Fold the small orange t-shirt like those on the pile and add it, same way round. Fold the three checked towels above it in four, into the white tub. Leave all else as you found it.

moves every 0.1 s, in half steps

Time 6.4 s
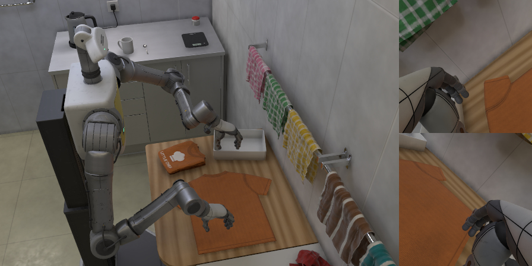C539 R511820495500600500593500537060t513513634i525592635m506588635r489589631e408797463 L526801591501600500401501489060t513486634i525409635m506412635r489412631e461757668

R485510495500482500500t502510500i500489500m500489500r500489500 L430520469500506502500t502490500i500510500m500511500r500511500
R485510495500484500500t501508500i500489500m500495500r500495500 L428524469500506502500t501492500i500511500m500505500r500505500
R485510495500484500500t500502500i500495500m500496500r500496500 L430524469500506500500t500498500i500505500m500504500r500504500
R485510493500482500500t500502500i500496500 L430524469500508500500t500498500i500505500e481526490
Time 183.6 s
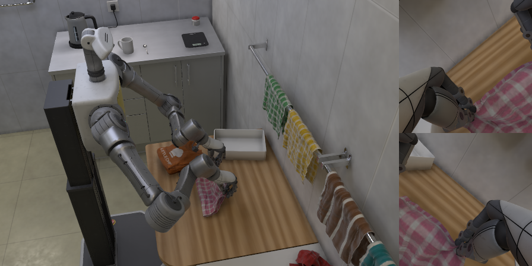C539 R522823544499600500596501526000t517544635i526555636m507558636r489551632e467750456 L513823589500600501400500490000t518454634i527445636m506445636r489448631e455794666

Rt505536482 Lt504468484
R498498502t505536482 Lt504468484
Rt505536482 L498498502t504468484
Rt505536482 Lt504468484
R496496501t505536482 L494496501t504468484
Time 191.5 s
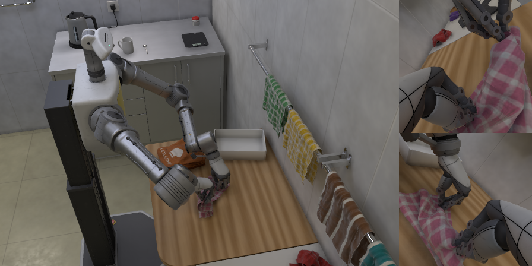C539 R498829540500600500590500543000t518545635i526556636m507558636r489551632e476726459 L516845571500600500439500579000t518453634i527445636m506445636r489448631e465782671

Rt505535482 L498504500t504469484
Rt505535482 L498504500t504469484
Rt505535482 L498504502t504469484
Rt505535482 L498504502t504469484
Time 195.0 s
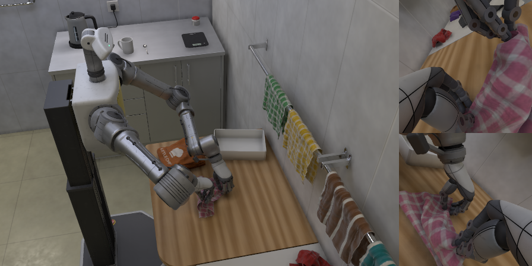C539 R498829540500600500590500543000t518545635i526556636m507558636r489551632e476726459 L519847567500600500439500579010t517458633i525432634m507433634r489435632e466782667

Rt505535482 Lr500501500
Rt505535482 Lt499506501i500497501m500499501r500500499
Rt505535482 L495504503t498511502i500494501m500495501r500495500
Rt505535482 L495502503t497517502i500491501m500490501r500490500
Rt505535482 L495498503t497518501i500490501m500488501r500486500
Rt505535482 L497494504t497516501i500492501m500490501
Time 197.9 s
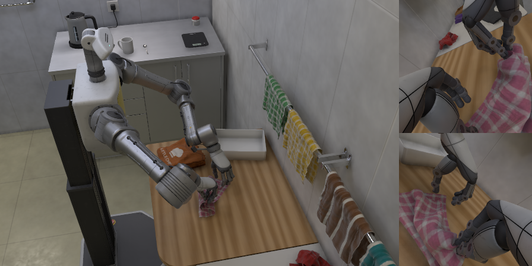C539 R501829540500600499591500542000t518545635i526556636m507558636r489551632e478725460 L518835572500600500437500578043t514479634i525420636m507420635r489420631e467777674

R524498504500504498500t505535482 L489474528500494500500
R526498505t505535482e514496513 L491476527500496500500
R526498505500504500500t505535482e518490515 L493480527500494500500
R526498505500504500500t505535482e516494515 L491484527500494500500
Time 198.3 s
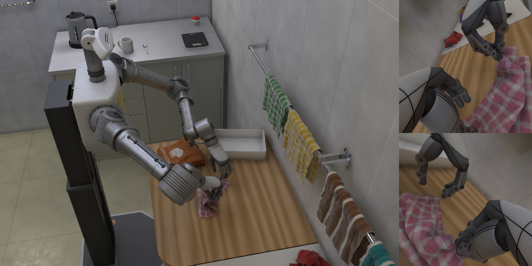C539 R508829541500600500592500539000t518545635i526556636m507558636r489551632e480724462 L516830578500600500434500575043t514479634i525420636m507420635r489420631e466776680

R528500505500504500500t505535482e512502512 L491486529500494500500
R528502505500504500500t505535482e516502515 L491484527500492500500
R530506505t505535482e517504517 L491486525500492500500
R531508506500504500500t505535482e517506517 L493488525500492500500
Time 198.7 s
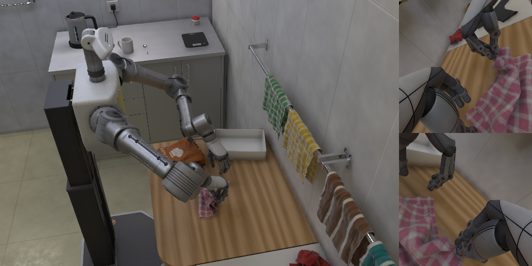C539 R514830542500600500593500537000t518545635i526556636m507558636r489551632e483724465 L514827584500600500430500571043t514479634i525420636m507420635r489420631e464776685

R533510506t505535482e515510517 L494488523500492500500e497492518
R533512508500504498500t505535482 L491490525502492500500e495492517
R533512506498504498500t505535482 L491488525502494500500
R531516506498504500500t505535482 L492492523500494500500
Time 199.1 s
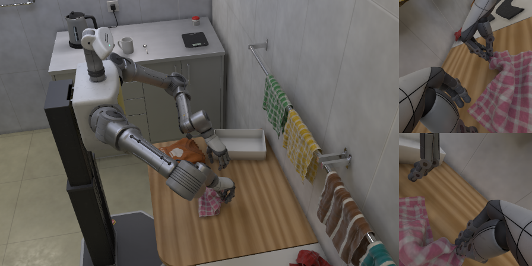C539 R521833543500600500594500534000t518545635i526556636m507558636r489551632e486726468 L513825589500600500426500567043t514479634i525420636m507420635r489420631e462775689

R530516505500504500500t505535482 L494492523500492500500
R530514505500504498500t505535482 L493492525500492500500
R528516505500504498500t505535482 L494492523500492500500
R526518505500506500500t505535482 L494494523500492500500
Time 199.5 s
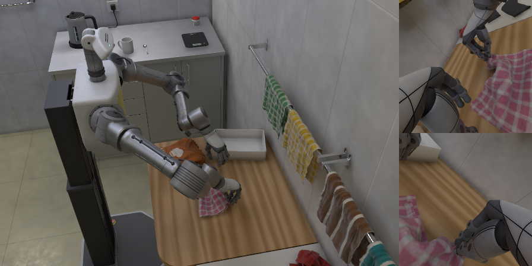C539 R528837544500600500595500532000t518545635i526556636m507558636r489551632e488729471 L512824594500600500422500563043t514479634i525420636m507420635r489420631e459776692

R526520505500506500500t505535482 L494494523500492500500
R523520506500504498500t505535482e514518521 L494494523500494500500
R520520504500504498500t505535482 L494496521500494500500
R516516503t505535482 L495498517500494500500
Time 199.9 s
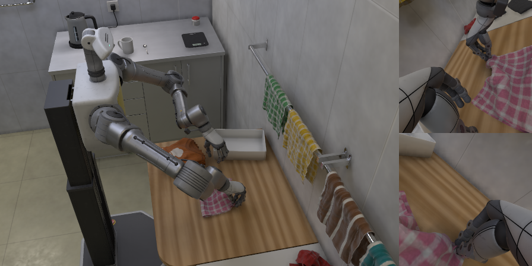C539 R533842545500600500596500528000t518545635i526556636m507558636r489551632e490732474 L512823598500600500419500559043t514479634i525420636m507420635r489420631e457776695

R512512502t505535482 L496498513
R508508503498502500500t505535482 L497498508500498500500
Rt505535482 L497498504
Rt505535482
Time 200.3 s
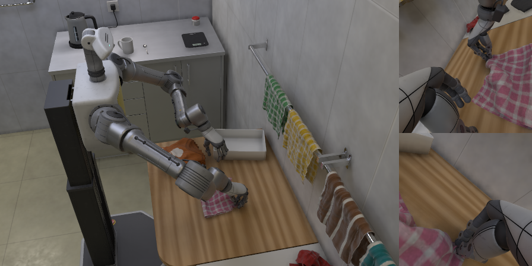C539 R535844545500600499596500527000t518545635i526556636m507558636r489551632e491734476 L511823600500600500418500557043t514479634i525420636m507420635r489420631e456776696

Rt505535482
Rt505535482
R498498500t505535482
R498498498t505535482 L498498502
R499498494500502500500t505535482
R499498492t505535482
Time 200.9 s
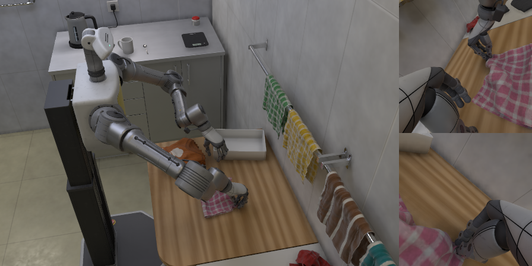C539 R536844544500600499596500527000t518545635i526556636m507558636r489551632e491734475 L511823600500600500418500557043t514479634i525420636m507420635r489420631e456776696

R498500489500504498500t505535482
R498500487500504498500t505535482
R499500486502506500500t505535482
R501498484502506500500t505535482
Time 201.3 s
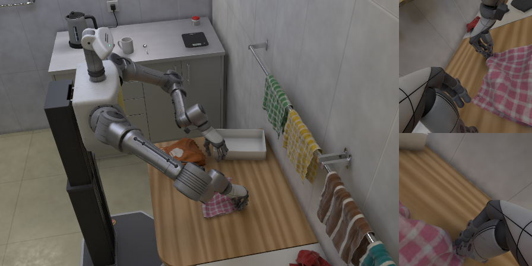C539 R536844542501600500597500524000t518545635i526556636m507558636r489551632e489734473 L511823600500600500418500557043t514479634i525420636m507420635r489420631e456776696

R501498484500506500500t505535482
R501500484t505535482
R499500486500504500500t505535482
R498500487500504500500t505535482
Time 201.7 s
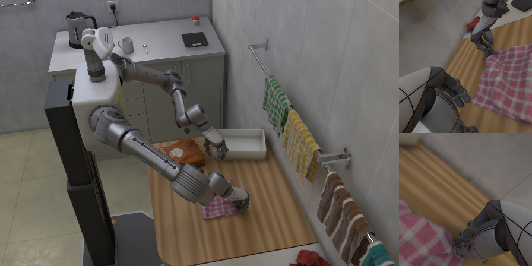C539 R536844538500600500598500520000t518545635i526556636m507558636r489551632e488734472 L511823600500600500418500557043t514479634i525420636m507420635r489420631e456776696

R498498489500504500500t505535482e502500502
R499498492t505535482e502500502
R499498496500502498500t505535482e503502505
Rt505535482e503502505
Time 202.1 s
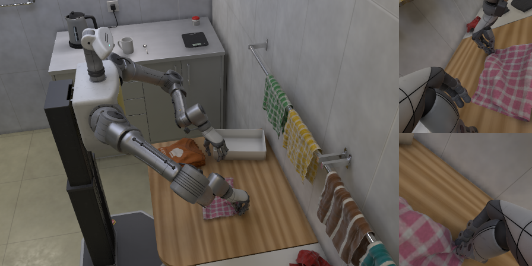C539 R537844536500600500598500519000t518545635i526556636m507558636r489551632e487734471 L511823600500600500418500557043t514479634i525420636m507420635r489420631e456776696

Rt505535482
Rt505535482
Rt505535482
R500498502t504532484i494481492m499490495r500502500
R502496502t501513494i497497498m499503498r500508500
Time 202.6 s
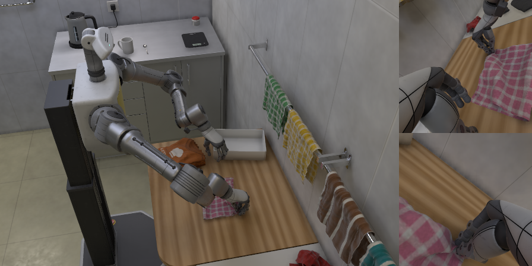C539 R537845536501600500598499518000t518545635i526555636m507558636r489552632e488734471 L511823600500600500418500557043t514479634i525420636m507420635r489420631e456776696

R503494505t497485499i499519501m499519500r500529502
R503492505t496474500i501530500m499525500r500531501
R504492503t495467500i500528499m500520500r500520499
R504492503t497480500i499517498m500512500r500508498
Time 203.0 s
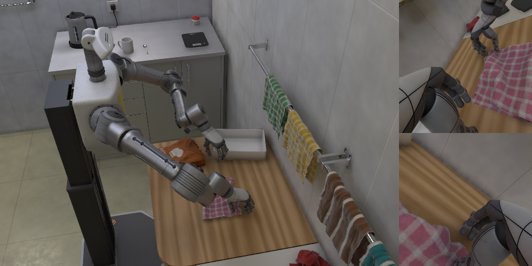C539 R538844537501600500598499518042t514522635i526581637m506581636r489582633e488733471 L511823600500600500418500557043t514479634i525420636m507420635r489420631e456776696

R502490502t499493500i499505499m500506500r500505499
R502490502m500503500
R502490500t500501500
R500490502
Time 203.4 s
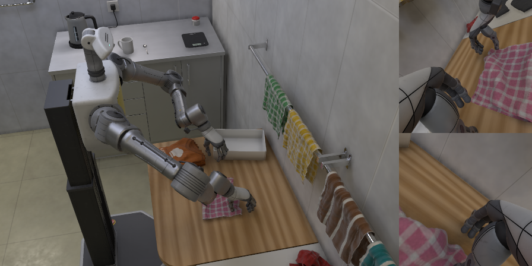C539 R539842537501600500598499518055t513515635i525587636m506586636r489586632e488732471 L511823600500600500418500557043t514479634i525420636m507420635r489420631e456776696

R498490502
R498492502
R498492500
R498490502
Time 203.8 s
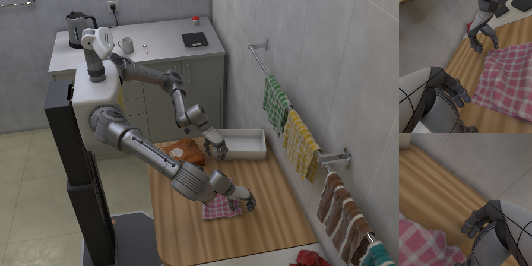C539 R539841537501600500598499518054t513516634i525587636m506586636r489587632e488731471 L511823600500600500418500557043t514479634i525420636m507420635r489420631e456776696

R498490502
R498490502
R498490502
hold
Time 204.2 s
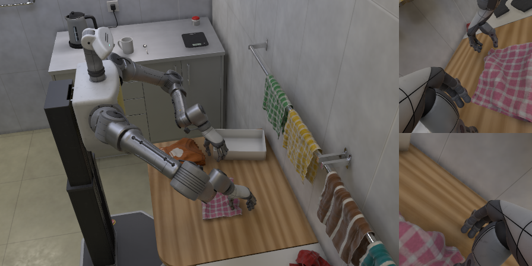C539 R539839537501600500598499518054t513516634i525587636m506586636r489587632e488730471 L511823600500600500418500557043t514479634i525420636m507420635r489420631e456776696

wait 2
L498496502
R498496502e504498503 Le506500501
Re502500500 Le510504502
Re500504498 Le512510502
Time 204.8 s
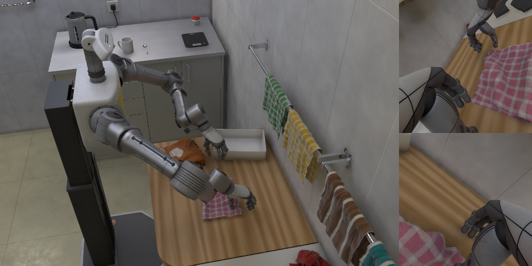C539 R539839537501600501598499518054t513516634i525587636m506586636r489587632e488729471 L511823600500600500418500557043t514479634i525420636m507420635r489420631e457777697

Re498506498 Le514514503
Re499508496 Le514516503
Re497508495 Le514516503
Re498508498 Le512514502
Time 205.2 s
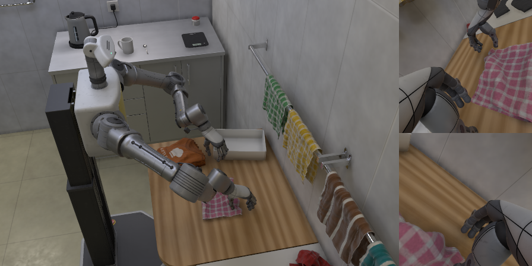C539 R539839537501600501598499518054t513516634i525587636m506586636r489587632e487731469 L511822600500600500418500557043t514479634i525420636m507420635r489420631e459780698

R498498500e500508500 L498500502e510510500
R498500502e502506502 Le506506499
R498500502e502504500
hold
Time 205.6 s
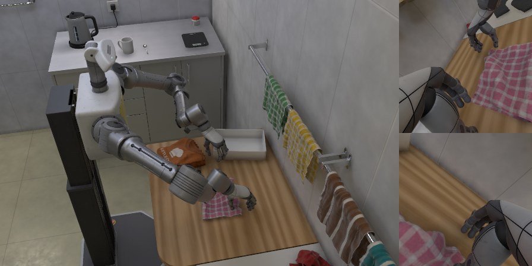C539 R539839537501600501598499518054t513516634i525587636m506586636r489587632e486732469 L511823600500600500418500557043t514479634i525420636m507420635r489420631e460782698

hold
hold
hold
R492494501500496500500 L501498496500502500500t500502500i500498500m500498500r500497500
R484488501500490500500 L506498491500506500500t499506500i500494500m500494500r500494500
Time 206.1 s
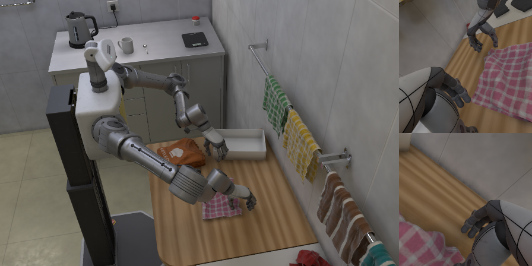C539 R539839537501600501598499518054t513516634i525587636m506586636r489587632e486732468 L511823600500600500418500557043t514479634i525420636m507420635r489420631e461782698

R477480502500484500500 L513500482500510500500r500494500
R471476503500480500500 L518500477500514500500
R464474506500474502500 L522500471500516500500
R460472507500470502500 L524502468500518498500
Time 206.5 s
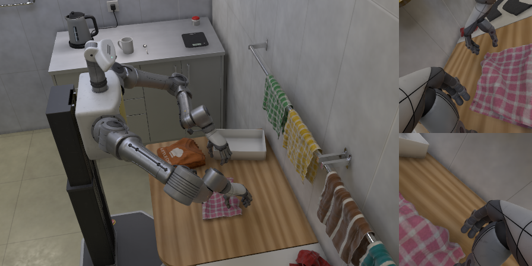C539 R533835537500600500594500533054t513516634i525587636m506586636r489587632e482728465 L515823595499600500424499565054t513484634i525414636m507414636r488413631e464779694

R458474507500470500500 L525502466498520498500
R458478509500470500500 L523504466498520500500
R459482511500470502500 L521504465500520500500
R461484513500470502500e494482499 L519506465500520500500
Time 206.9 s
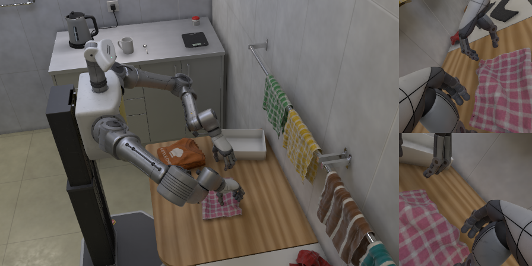C539 R524830539500600500585500553054t513516634i525587636m506586636r489587632e478724461 L521824587500600500434499575054t513484634i525414636m507414636r488413631e470776688

R463490514500470500500e496486499 L517504464498520500500
R463494516500470500500e498492500 L515504464498518500500
R460498519500470502500 L513504460498518498500
R459500525500470502500 L512506455500518498500
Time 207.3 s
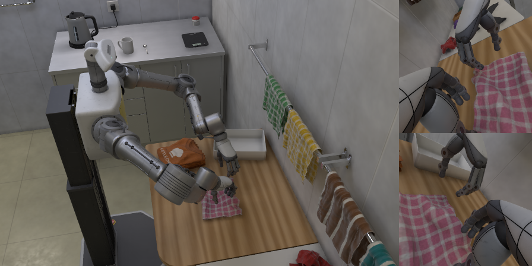C539 R517829542500600500571500570054t513516634i525587636m506586636r489587632e477722460 L525826579500600500445500584054t513484634i525414636m507414636r488413631e474773681

R456502529500470500500 L513508452500518500500
R455504532500468500500 L515508450500518500500
R457506535500468502500 L515508452498518500500
R459506535500470502500 L513510454498518498500
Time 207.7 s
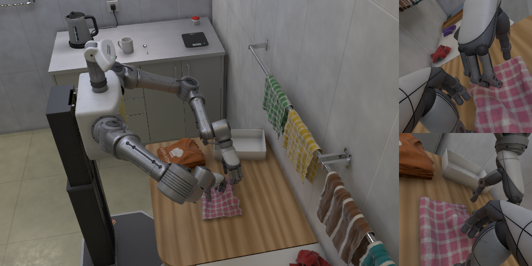C539 R508830548500600499553500585054t513516634i525587636m506586636r489587632e479723462 L528828568499600500457499590054t513484634i525414636m507414636r488413631e479771670

R461506534500470500500 L510510457498518498500
R466508532500470500500 L507512461500518500500
R471510525500470500500 L506514469500518500500
R478512520500472500500 L504518476500516498500
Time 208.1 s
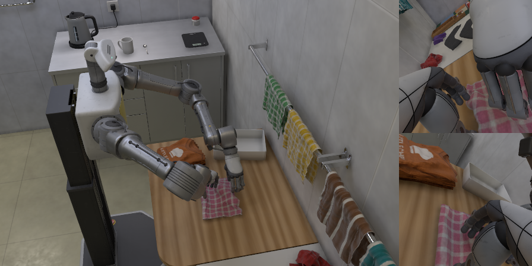C539 R501832554500600499534501594054t513516634i525587636m506586636r489587632e483724466 L530831559500600500470499595054t513484634i525414636m507414636r488413631e482769660

R485516514500476500500 L502524488498514498500e505498472
R492522509500482502500 L499530494498510500500
R497534504 L500538500
R498544502 L498544502500502500500
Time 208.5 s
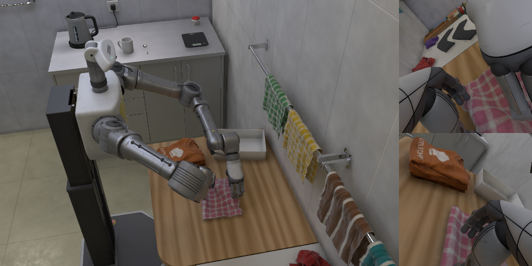C539 R500836556500600499521501598054t513516634i525587636m506586636r489587632e486728469 L531837557500600500477500597054t513484634i525414636m507414636r488413631e482770656

R496540499 L496538501
R498528500500500498500 L496526501
R498514502 L498512502
hold
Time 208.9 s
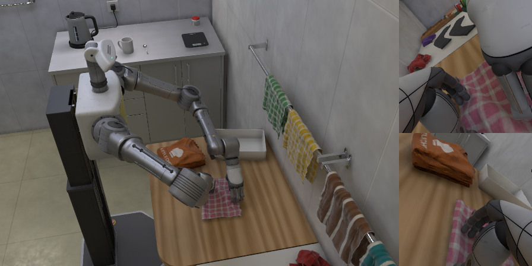C539 R500844556500600499521501598054t513516634i525587636m506586636r489587632e486735468 L531844557500600500478500597054t513484634i525414636m507414636r488413631e481774654

hold
hold
L496498501
R498500502 L496502501
R498502502 L498504502
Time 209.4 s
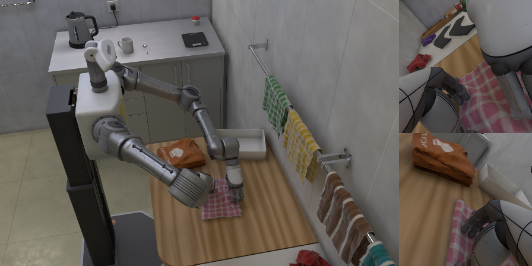C539 R500845556500600499521501598054t513516634i525587636m506586636r489587632e486735468 L531845557500600500477500597054t513484634i525414636m507414636r488413631e480774654

R498504502 L498506502
R498504502 L498506502
R498504502 L498506502
R498502502 L498504502
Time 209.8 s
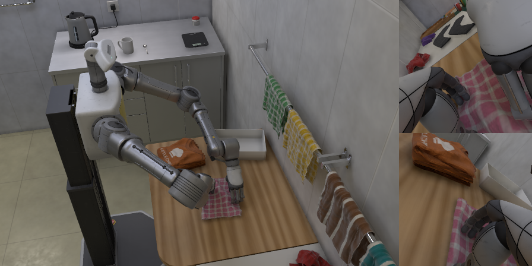C539 R500846556500600499521501598054t513516634i525587636m506586636r489587632e486736468 L531846557500600500477500597054t513484634i525414636m507414635r488413631e480775653

R498504502 L495504503
R498504502 L495506503
R498504502 L498506502m500499500
R498506500 L498506502
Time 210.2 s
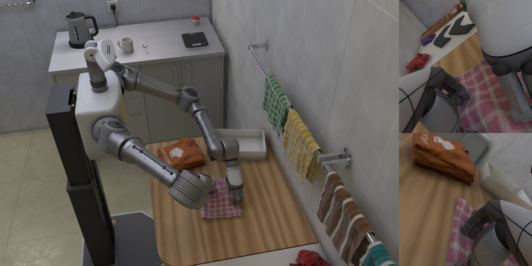C539 R499846556500600499521500598054t513516634i525586636m506586635r489587632e486737468 L531847557500600499477501597054t513485634i524414635m507414635r488413631e480775653

R498508500
Li501499500
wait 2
R498506500t501503500i500497500m500498501r500497500 Lt500497500i500503500m500502500r500503500
Rt501505500i500495500m500496500r500495500 Lt501495500i500505500m500505500r500505500
R498504500m500495500r500495500
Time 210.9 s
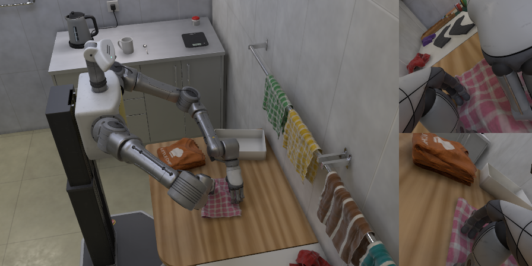C539 R500847556501600500521500598051t513517634i525585635m506584635r489584632e486738468 L531847557500600499477501597052t513483634i525415635m507416635r489416631e480775653

Rt501505500i500495500m500495500r500495500 L497504504t501495500i500505500m500505500r500505500
Rt501505500i500495500m500495500r500494500 Lt501496500i500505500m500504500r500505500
Ri500495500m500496500r500494500 Lt501496500m500504500r500505500
Rt501505500i500495500m500496500r500494500 Lt501496500i500505500m500504500r500505500
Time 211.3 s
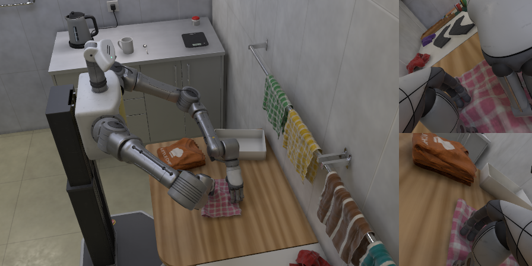C539 R499847556500600500521500598043t514521634i525580635m506579635r489577632e486738468 L531847557500600499477501597043t514479634i525419635m507421635r489422631e480775653

Rt501505500i500495500m500496500r500494500 Lt501496500m500504500r500505500
Rt501505500i500495500m500496500r500494500 Lt501496500i500504500m500504500r500505500
Rt501506500i500495500m500496500r500494500 Lt501496500i500505500m500504500r500505500
Rt501506500i500495500m500496500r500494500 L497506504t501495500m500504500r500505500
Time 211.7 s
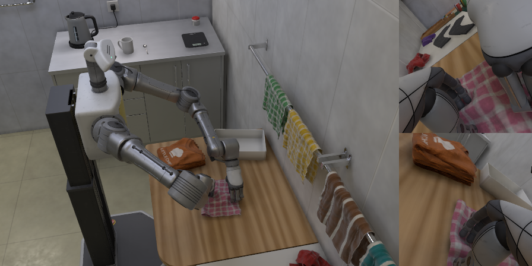C539 R499847556500600500521500598035t514524635i525576636m506575635r489570632e486738468 L531847557500600499477501597036t514476634i525422635m507425635r489428631e480775653

Rt501506500i500495500m500496500r500494500 Lt501495500i500504500m500505500r500505500
Rt501506500i500494500m500496500r500494500 Lt501495500i500505500m500505500r500505500
Rt501507500i500494500m500496500r500494500 L497504504t501495500m500505500r500505500
Rt501507500i500494500m500496501r500494500 Lt501495500i500504500m500505500r500505500
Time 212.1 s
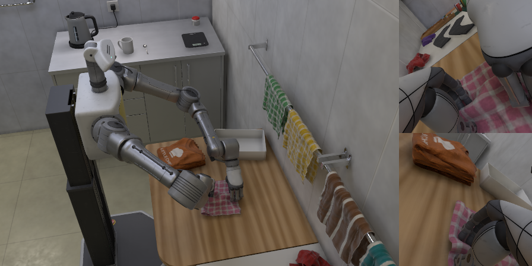C539 R499846556500600500521500598023t515530635i525570636m506569635r489562632e486738468 L531847557500600500477500597025t515471634i525428635m507431635r489435631e480775653

Rt501507499i500494499m500496500r500494499 Lt501495500i500504500m500505500r500505500
Rt501507499i500494500m500495500r500494499 L497506504t501495500i500504500m500505500r500505500
Rt501507500i500494500m500495500r500494500 Lt501495500i500504500m500505500r500505500
Ri500495500m500495500r500495500 Lt501495500i500504500m500505500r500505500
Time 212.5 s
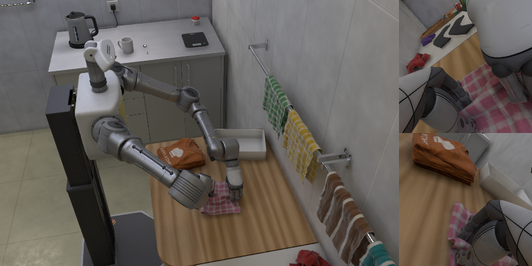C539 R500846556500600499521500598010t516536635i525563636m506563635r489555632e486738468 L531847557500600500477500597015t516466635i525433635m507437635r489441631e480775653

Rt501506500i500494500m500495500 Lt501494500i500504500m500505500r500505500
Rt501508499i500494500m500495500 Lt501494500i500504500m500505500r500505500
R498504500t501503499i499493499m500495500 L498504502t501494500i500504501m500506500r500505500
Ri499497499m500494499 Lt501497499i500504500m500506499r500503500
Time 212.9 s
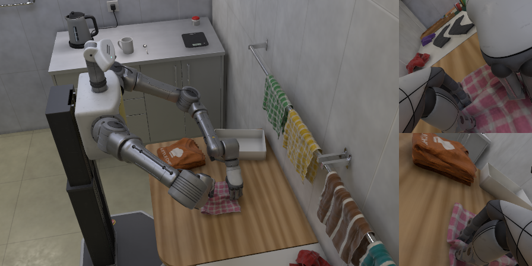C539 R500846556500600499521501598003t516539635i526558636m506559636r489552631e486737468 L531846557500600500477500597007t516462635i525437636m507442636r489447632e480775653

Rm500494499 Li500505500m500506499
Rm500494499 L497506504i500506499m500506499
Rt501507498i499496499m500498499 Li500506500
Rt502520494i498489496m500495497 Li500506499m499502499
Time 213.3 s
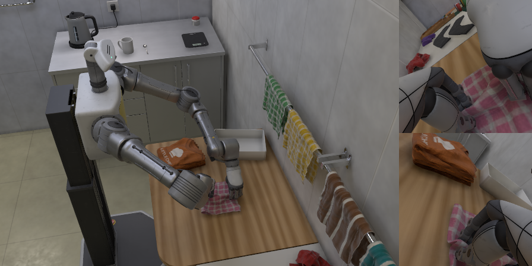C539 R500846556500600499521500598002t516538635i525557636m506555636r489552631e486737468 L531846557500600500477500597003t516464635i525442636m507446636r489449631e480775653

Rt504531487i497483492m500492495 Li500506499
Rt504535483i496480490m499490494 Lt501487497i498506498m499505498
Rt504535483i494481491m499489494 L497508506t503475491i497512494m500509496
Rt504534484 Lt505464484i495518491m499512494
